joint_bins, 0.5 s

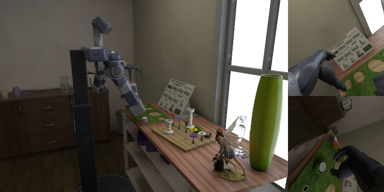R joints -7 31 -66 90 17 -56 -20, 359 205 104, 43 8 -90, -3 100 7, 30, tips 14 24 125, 24 69 125, 6 69 126, -10 40 64, -21 40 58. L joints 91 44 -56 135 58 -85 7, 401 301 333, 34 -4 -94, -93 11 -35, 96, tips 15 12 123, 21 -106 124, 4 -106 125, -13 -107 122, -28 -104 102. Torso joints 652. Base. Camera -206 -1472 638, 35 90 -25, 93 -36 -2

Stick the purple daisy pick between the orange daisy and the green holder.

215 108 118 160 158 116 70 78 128 128 128 128 128 128 128 128 128 128 128 130 128 128 128 128 128 128 128 128 128 128 255 128 128 128 128 128 128 128 128 128 128 128 128 128 128 128 128 128 128 128
